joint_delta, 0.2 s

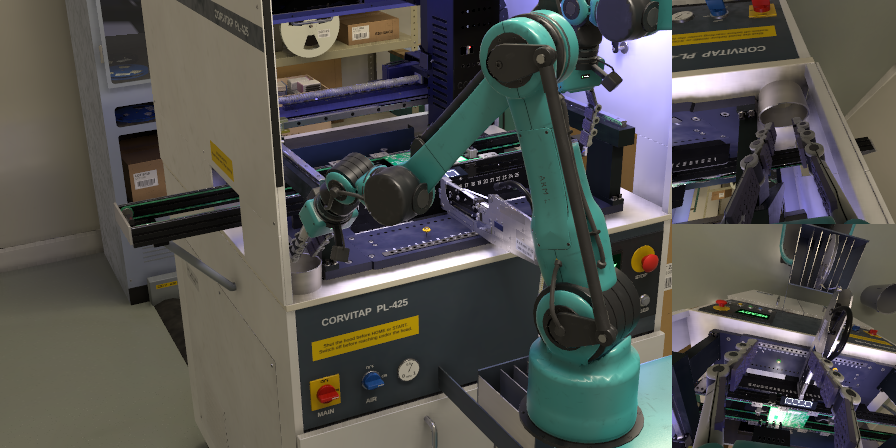R joints -9 0 97 -1 81 9, 492 -110 1105, 15 0 -99, 0 100 0, 76. L joints 24 17 138 14 49 -21, 590 373 955, 67 9 -73, -14 99 0, 26. Torso joints 101. Camera -917 921 1692, 85 -34 -40, -39 -92 -5

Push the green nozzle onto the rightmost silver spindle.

R492475576480390513466 L489443387462566526500
